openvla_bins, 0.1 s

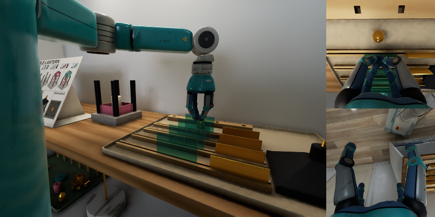R 369 -44 -125, 0 98 21, -15 -21 97, 126, tips 0 -73 123, 72 0 123, 0 72 123, -72 0 123. L 112 24 454, 0 98 22, 96 -6 27, 5, tips 0 8 123, 8 0 123, 0 -10 123, -9 0 123. Base. Head 51 12. Camera 982, 0 -98 -21

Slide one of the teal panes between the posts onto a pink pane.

128 128 128 128 128 128 255 128 128 128 128 128 128 128 128 128 128 128 128 127 120 126 128 128 128 0 128 128 128 128 128 128 128 128 128 128 128 128 128 128 128 128 128
